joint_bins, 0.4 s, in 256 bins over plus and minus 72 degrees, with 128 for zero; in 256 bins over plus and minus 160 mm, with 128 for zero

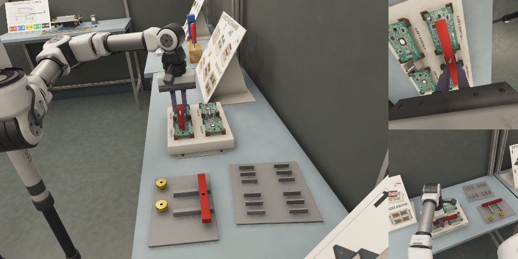R joints -94 98 81 114 79 95 68, 597 260 74, 0 0 -100, -100 -2 0, 17. Torso joints 584. Base. Camera 625 -538 474, 1 86 -52, 99 -6 -8

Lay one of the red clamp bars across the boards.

128 128 128 128 128 128 128 84 128 128 128 128
